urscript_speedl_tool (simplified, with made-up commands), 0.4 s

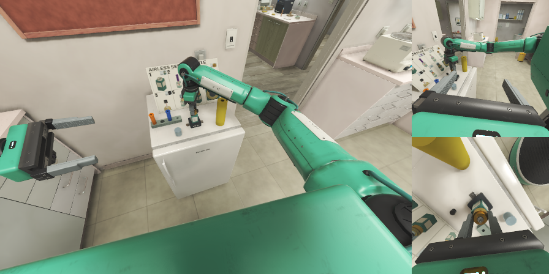R -63 458 552, 1 100 0, -18 0 -98, 34. L -274 253 200, 87 19 46, 44 12 -89, 110. Base. Camera 1322, 0 77 63, 100 0 0

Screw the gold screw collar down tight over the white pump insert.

right: speedl(in_tool([0.001, -0.002, -0.002, 0.01, -0.02, -1.51]), a=5)
right: rq_move(151)
left: speedl(in_tool([0.000, 0.000, 0.000, 0.00, 0.00, 0.00]), a=5)
left: rq_move(0)
set_base([0.000, 0.000, 0.000])
